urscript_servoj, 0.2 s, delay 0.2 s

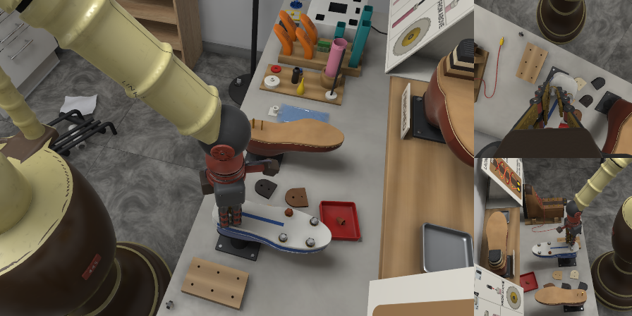R joints -22 6 36 101 0 37 168, 486 187 187, 0 0 -100, -55 83 0, 15. Torso joints 259. Camera 634 -109 854, -23 54 -81, 92 39 -1
servoj([-0.3850, 0.1022, 0.6328, 1.7556, 0.0072, 0.6450, 2.9330])
rq_move(226)
set_torso([0.259])

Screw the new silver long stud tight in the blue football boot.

servoj([-0.3854, 0.0990, 0.6351, 1.7595, 0.0038, 0.6385, 2.9422])
rq_move(197)
